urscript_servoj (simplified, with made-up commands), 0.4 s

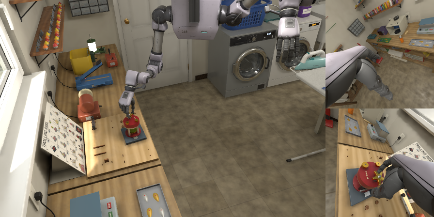R joints 3 9 106 1 -71 14, 499 -335 165, 3 0 -100, 98 -19 3, 32, tips 15 14 125, 23 78 125, 5 44 74, -11 40 66, -27 38 59. L joints -23 142 75 -27 43 166, 592 425 635, 0 0 -100, -100 0 0, 96, tips 15 12 123, 26 -105 124, 5 -106 125, -16 -106 122, -40 -102 103. Torso joints 754. Base. Camera 1687 240 1127, -77 -24 -59, -24 97 -7
right: servoj([0.0478, 0.1612, 1.8507, 0.0231, -1.2391, 0.2367])
right: rq_move(171)
right: set_thumb([0.015, 0.014, 0.125])
right: set_index([0.023, 0.078, 0.125])
right: set_middle([0.005, 0.044, 0.074])
right: set_ring([-0.011, 0.040, 0.066])
right: set_little([-0.027, 0.038, 0.059])
left: servoj([-0.4031, 2.4838, 1.3057, -0.4647, 0.7475, 2.9037])
left: rq_move(0)
left: set_thumb([0.015, 0.012, 0.123])
left: set_index([0.026, -0.105, 0.124])
left: set_middle([0.005, -0.106, 0.125])
left: set_ring([-0.016, -0.106, 0.122])
left: set_little([-0.040, -0.102, 0.103])
set_torso([0.754])
set_base([0.000, 0.000, 0.0000])

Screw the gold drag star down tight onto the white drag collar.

right: servoj([-0.0106, 0.2472, 1.8951, 0.0880, -1.2253, 0.2759])
right: set_thumb([0.015, 0.014, 0.124])
right: set_index([0.023, 0.078, 0.126])
left: servoj([-0.4026, 2.4834, 1.3065, -0.4659, 0.7474, 2.9044])
set_base([0.000, 0.000, -0.0002])
